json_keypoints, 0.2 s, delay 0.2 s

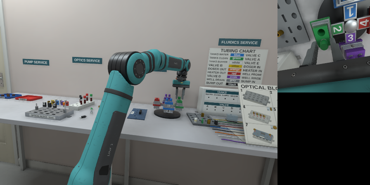R 584 -558 129, 0 0 -100, 29 96 0, 30. Base. Camera -320 -126 312, 97 -15 -17, -14 -99 5
{"arm": {"points": [584.6, -558.8, 249.4, 577.1, -582.2, 129.3, 591.7, -534.2, 129.5]}, "base": [0.0, 0.0, 0.000]}

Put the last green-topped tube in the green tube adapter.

{"arm": {"points": [588.5, -547.6, 286.0, 581.1, -571.2, 165.9, 595.7, -523.3, 166.1]}, "base": [0.0, 0.1, 0.000]}
